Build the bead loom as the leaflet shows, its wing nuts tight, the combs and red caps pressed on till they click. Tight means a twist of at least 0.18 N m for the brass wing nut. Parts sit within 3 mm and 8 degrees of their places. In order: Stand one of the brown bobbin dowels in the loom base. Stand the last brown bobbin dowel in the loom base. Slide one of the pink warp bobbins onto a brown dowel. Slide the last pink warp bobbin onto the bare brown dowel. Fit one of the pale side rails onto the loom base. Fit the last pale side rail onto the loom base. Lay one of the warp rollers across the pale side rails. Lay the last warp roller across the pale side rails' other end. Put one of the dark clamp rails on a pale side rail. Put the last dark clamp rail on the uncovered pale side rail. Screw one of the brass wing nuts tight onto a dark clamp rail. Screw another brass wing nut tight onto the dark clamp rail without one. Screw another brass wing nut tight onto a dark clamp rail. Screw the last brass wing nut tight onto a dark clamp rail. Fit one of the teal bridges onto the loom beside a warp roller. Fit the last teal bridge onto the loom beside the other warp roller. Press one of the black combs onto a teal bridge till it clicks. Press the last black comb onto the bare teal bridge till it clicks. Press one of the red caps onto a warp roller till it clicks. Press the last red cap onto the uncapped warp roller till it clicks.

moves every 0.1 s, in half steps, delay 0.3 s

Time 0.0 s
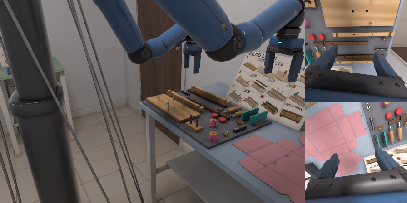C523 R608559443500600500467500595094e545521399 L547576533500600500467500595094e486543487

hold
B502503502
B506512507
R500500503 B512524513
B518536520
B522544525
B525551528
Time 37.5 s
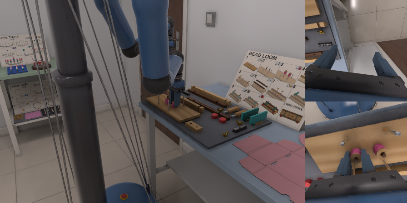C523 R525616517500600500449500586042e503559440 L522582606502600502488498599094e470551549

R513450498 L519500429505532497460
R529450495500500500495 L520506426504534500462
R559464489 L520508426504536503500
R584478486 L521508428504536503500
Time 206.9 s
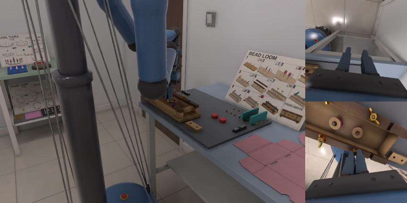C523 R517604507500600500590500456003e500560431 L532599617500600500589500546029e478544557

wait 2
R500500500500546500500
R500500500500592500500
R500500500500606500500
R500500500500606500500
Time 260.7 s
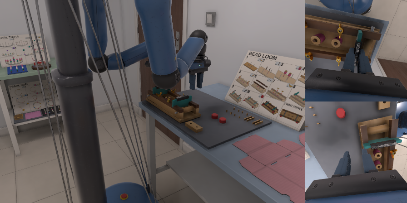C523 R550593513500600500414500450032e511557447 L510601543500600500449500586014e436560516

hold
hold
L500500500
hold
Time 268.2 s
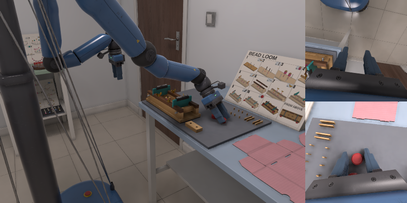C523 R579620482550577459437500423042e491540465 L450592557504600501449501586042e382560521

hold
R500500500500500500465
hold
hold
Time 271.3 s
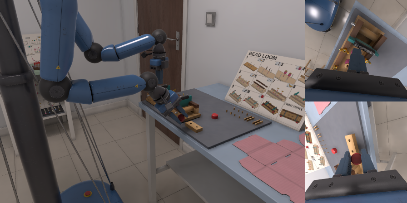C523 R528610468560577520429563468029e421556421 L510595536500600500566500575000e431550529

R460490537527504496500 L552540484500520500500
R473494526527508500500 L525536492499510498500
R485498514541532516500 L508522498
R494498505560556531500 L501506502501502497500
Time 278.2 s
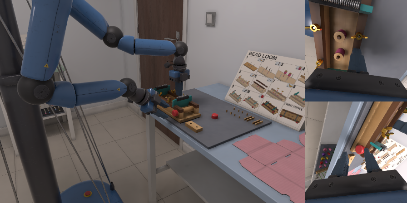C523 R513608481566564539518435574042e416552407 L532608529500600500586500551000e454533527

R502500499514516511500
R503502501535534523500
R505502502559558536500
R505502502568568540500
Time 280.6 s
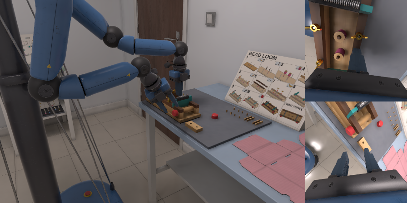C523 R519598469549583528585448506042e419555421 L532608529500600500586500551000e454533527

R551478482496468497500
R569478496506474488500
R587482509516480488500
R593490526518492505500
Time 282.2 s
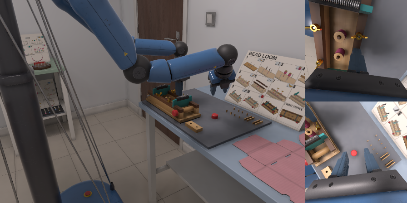C523 R570589493507580560599486508042e489548442 L532608529500600500586500551000e454533527

R504596500505504511500
R504578500504504509500
R504556500501504506500
R505530502499502503500
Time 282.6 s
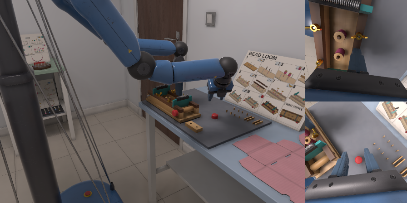C523 R569602497502578563600495503042e492546443 L532608529500600500586500551000e454533527

R505512502
hold
hold
hold
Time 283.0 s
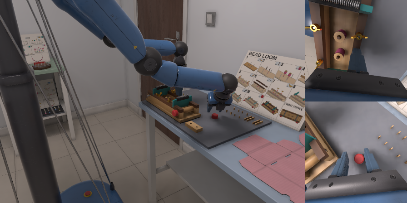C523 R569614496500576565600500501042e497543443 L532608529500600500586500551000e454533527

hold
R508508503
R511510504
hold
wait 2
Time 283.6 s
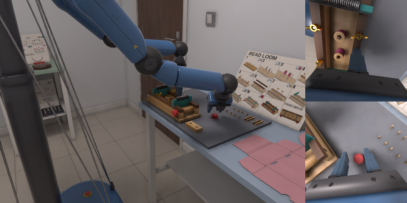C523 R570614497500576564600499501042e498542444 L532608529500600500586500551000e454533527

R506518504
R508530503
R508532503
R505530502
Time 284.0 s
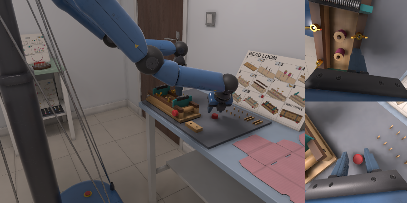C523 R570616497500576564600499501042e499541444 L532608529500600500586500551000e454533527

R505520502
hold
hold
R505504502501500502460
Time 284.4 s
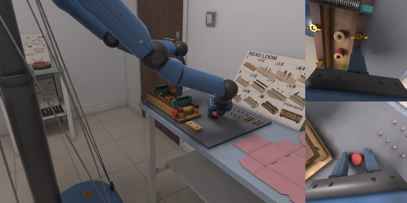C523 R570621497500576564600500501042e503538445 L532608529500600500586500551000e454533527

R505504502501500502460
R505504502498500501460
hold
R504506503500500500460
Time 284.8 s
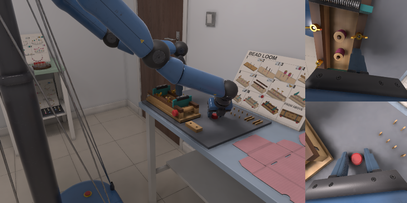C523 R571620497500576565600500501042e503537445 L532608529500600500586500551000e454533527

hold
hold
hold
hold
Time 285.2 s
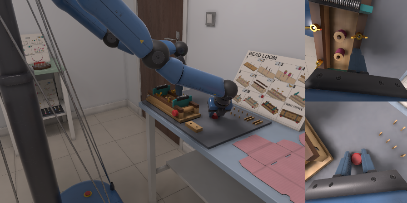C523 R570620497500576565600499501029e503538445 L532608529500600500586500551000e454533527

hold
R507484501500498500500
R505464496498498496500
R501464479498496492500
R492476461499494489500
R471488450498492483500
R444500445497490479500
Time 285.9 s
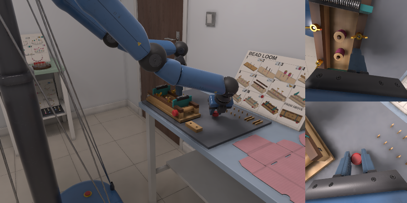C523 R570615496501577564600497502029e496543443 L532608529500600500586500551000e454533527

R426504443496488478500
R418504444498488477500
R412506447498488477500
R414506451496488478500
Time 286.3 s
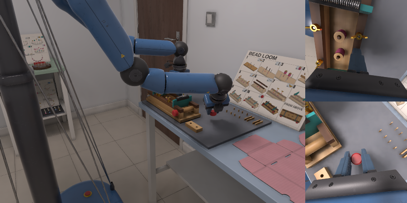C523 R561612484508577563598483509029e476554436 L532608529500600500586500551000e454533527

R409506459495488476500
R407506474495486476500
R409504504487484482500
R414502533480484490500
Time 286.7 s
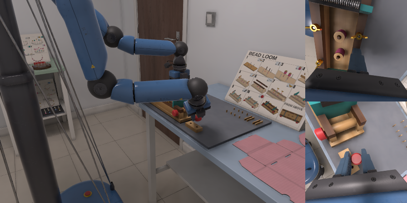C523 R541611472517577562592465518029e449560432 L532608529500600500586500551000e455533527

R439500543486488489500
R462500545497490484500
R473502544500492482500
R472502547503492479500
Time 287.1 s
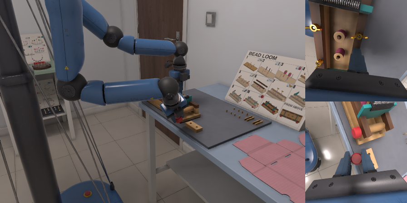C523 R521611474521581555584456532029e429559430 L532608529500600500586500551000e455533527

R462498565508490474500
R450496580513490472500
R444496587508488471500
R442498588501488475500
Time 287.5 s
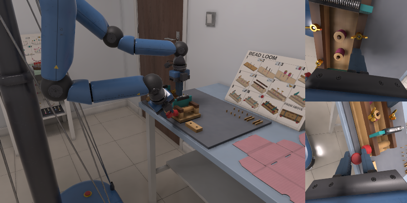C523 R513610485530576557574443537029e421556422 L532608529500600500586500551000e454533527

R443498590498488477500
R444496591498488477500
R442494592498488477500
R442496590498488477500
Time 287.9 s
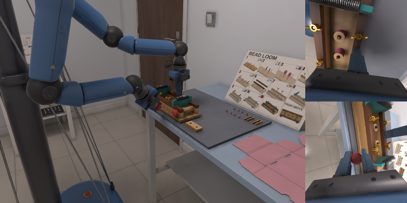C523 R501609501539568562559429540029e422554411 L532608529500600500586500551000e455533527

R443496590498488477500
R448494585497488479500
R461496566497490484500
R475500545495490485500
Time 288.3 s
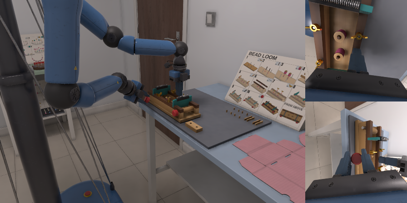C523 R487608520546561565540421546029e437556408 L532608529500600500586500551000e454533527

R491502522476472465500
R502502508456450441500
R505502502449442431500
R507504501451444435500
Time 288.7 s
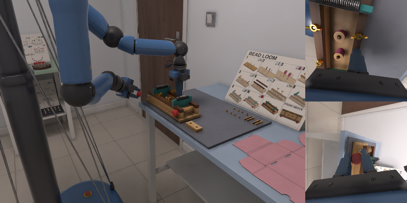C523 R477606535549555567524417551029e444559417 L532608529500600500586500551000e454533527

R514512506469466459500
R525522515489488486500
R536532520
R542538522
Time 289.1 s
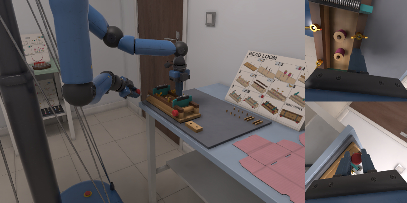C523 R477607536549555567458447574029e444559419 L532608529500600500586500551000e454533527

R536534518
R525524515
R514514506
hold
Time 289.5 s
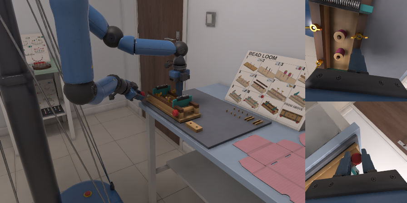C523 R483612539549555567455450574029e443560424 L532608529500600500586500551000e454533527

R505502502
hold
hold
R512504506
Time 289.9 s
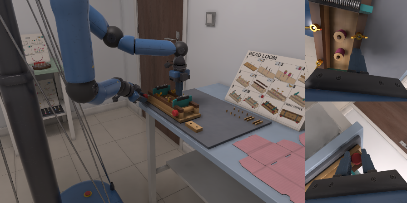C523 R486615541549555567455450574029e444560426 L532608529500600500586500551000e454533527

R517504507499500503500
R517502507
R514502506
R512504507
R515504508
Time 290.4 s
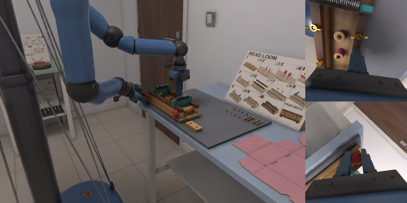C523 R487615542549556567456450574029e444560428 L532608529500600500586500551000e454533527

hold
hold
hold
hold
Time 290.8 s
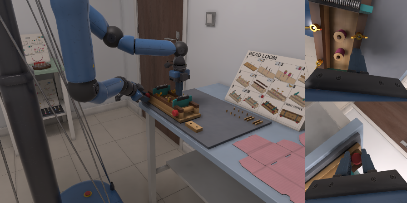C523 R489615543549556567456450574029e444560429 L532608529500600500586500551000e455533527

hold
hold
R503502501
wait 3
R512504507
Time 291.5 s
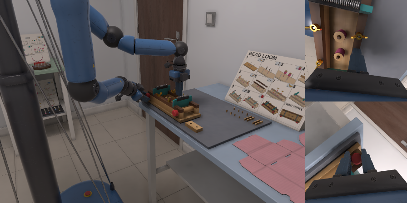C523 R489615543549556567456450574029e444560429 L532608529500600500586500551000e455533527

R517506512
R520508513
R524508517
R524508517
hold
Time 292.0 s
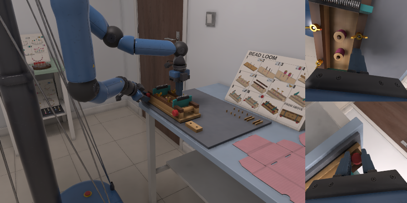C523 R489615543549556567456449574029e444560430 L532608529501600500586499551000e455532527

R515506508
R508502503
R508502503
R508502503
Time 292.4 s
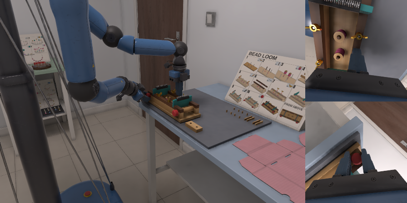C523 R490615544549556567456449574029e444560430 L532608529501600501586499551000e455532527

hold
hold
R504502500
R499502498
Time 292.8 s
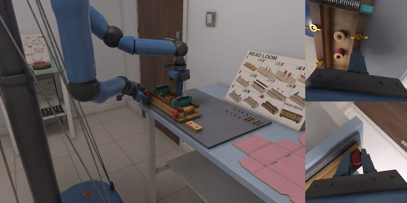C523 R490615544548556567456450574029e444560430 L532608529500600500586500551000e455533527

hold
hold
R503502501500500500513
hold
hold
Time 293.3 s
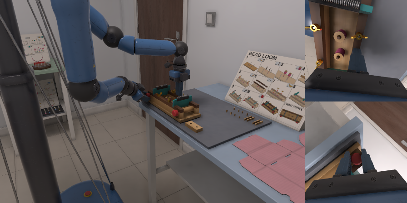C523 R490615543549556567456449574029e444560430 L532608529500600500586500551000e454533527

R502500499 L496528502
R489494492 L496508502
R477486480500498500540 L496482502
R478468464500498500540 L498444501
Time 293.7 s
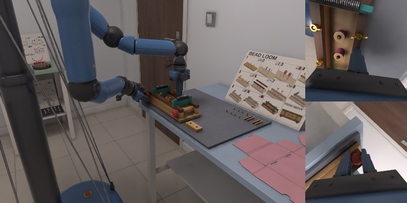C523 R490615543549556567456449574034e444560429 L532608529500600500586500551000e454533527

R485454447500500500538 L497414504499500498540
R496442437 L482422522500502500540
R510436433 L471442545500502500540
R518438436 L462456565500500500540
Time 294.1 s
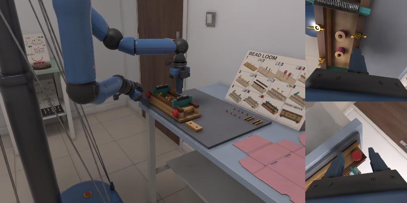C523 R487612539548556567456449574070e443560423 L532602529499600500586500551000e452535527

R520442441 L457462576501498502540
R516456455 L462470565501500502540
R509470469 L474480543500500500540
R503486483 L486490522500500500540
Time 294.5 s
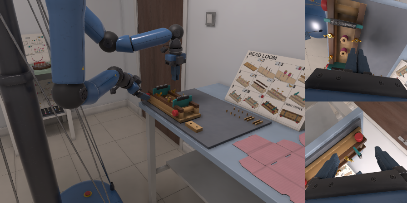C523 R488596522548556567456449574094e436556405 L525587540500600500586500551022e445540532

R502496495 L495496504501500502536
hold
hold
hold
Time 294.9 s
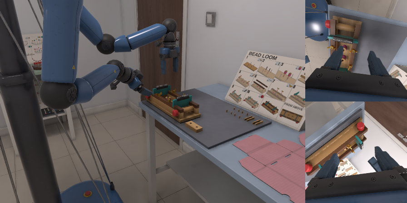C523 R489591517548556567456449574094e434554402 L520583549501600500586499551072e443542535

hold
R497500499
R495498498
L500500500
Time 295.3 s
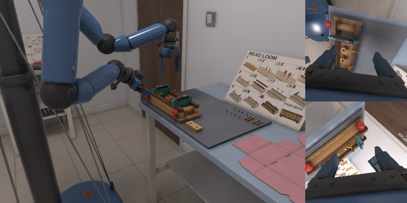C523 R490591517548556567456449574094e434554402 L520583548500600500586500551094e444542535

hold
hold
R498500501
hold
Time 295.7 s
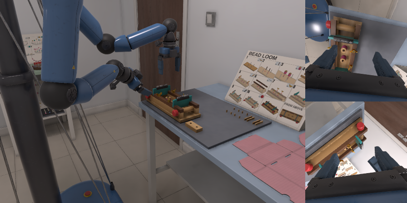C523 R489590517548556567456449574094e434554402 L520583548500600500586500551094e444542535

hold
hold
hold
hold
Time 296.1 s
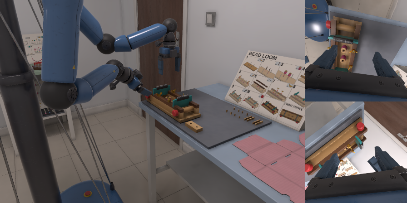C523 R489590517549556567456449574094e434554402 L520583548500600500586500551094e444542535

hold
hold
hold
hold
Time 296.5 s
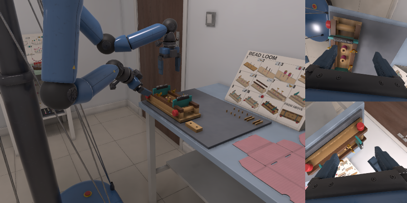C523 R489590517548556567456449574094e434554402 L520583548500600500586500551094e444542535

hold
hold
hold
hold
